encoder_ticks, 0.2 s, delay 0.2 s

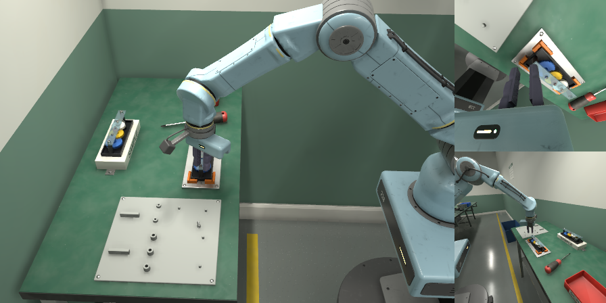R joints 0 45 -10 85 -1 57 92, 655 -46 75, 5 7 -100, 83 -55 0, 18. Torso joints 438. Base. Camera 555 698 741, 3 -76 -65, -100 -4 0
2048,2566,1940,3010,2041,2698,3096,18,438,0,0,2048

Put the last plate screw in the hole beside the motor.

2153,2591,2132,2982,1961,2775,2640,18,438,0,0,2048
